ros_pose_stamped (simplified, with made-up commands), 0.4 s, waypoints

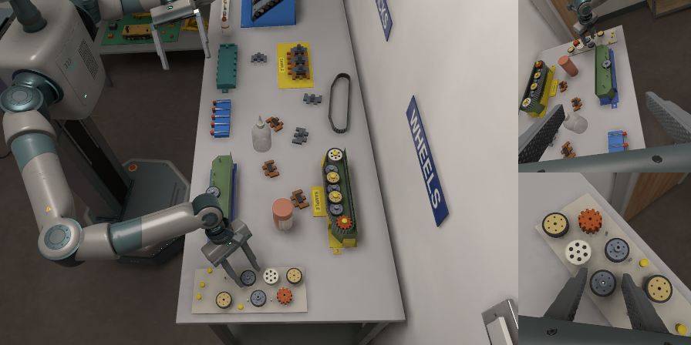R 714 -567 49, 35 -31 -89, -67 -74 0, 54. L 485 -5 331, 26 -71 -66, -96 -16 -22, 128. Base. Camera 845 -901 1122, -10 53 -84, 99 10 -6
right_pose: {position: {x: 0.7136, y: -0.5673, z: 0.0494}, orientation: {x: 0.907, y: -0.347, z: 0.224, w: 0.085}}
right_gripper: {position: 0.0540}
left_pose: {position: {x: 0.4854, y: -0.0054, z: 0.3311}, orientation: {x: 0.664, y: -0.623, z: 0.371, w: 0.183}}
left_gripper: {position: 0.1280}
base: {forward: 0.0000, left: 0.0000, turn_left: 0.000}

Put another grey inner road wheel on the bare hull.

right_pose: {position: {x: 0.7136, y: -0.5670, z: 0.0280}, orientation: {x: 0.907, y: -0.347, z: 0.224, w: 0.085}}
left_pose: {position: {x: 0.4855, y: -0.0053, z: 0.3310}, orientation: {x: 0.663, y: -0.623, z: 0.372, w: 0.183}}
